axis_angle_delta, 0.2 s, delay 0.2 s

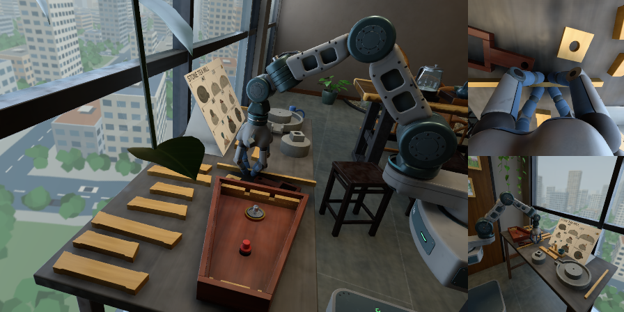R 640 -56 21, 0 0 -100, 78 -63 0, 17, tips 0 -18 156, 18 0 157, 0 18 157, -18 0 156. Base. Camera 478 739 482, 24 -85 -46, -94 -31 10

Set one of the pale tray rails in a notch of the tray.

position: -0.9 2.1 6.8; rotation: 0.02 -0.01 -1.00 7.7; gripper: 0.3; thumb: 0.0 0.9 -0.5; index: -1.4 0.0 -0.7; middle: 0.0 -1.5 -0.8; ring: 1.4 0.0 -0.7
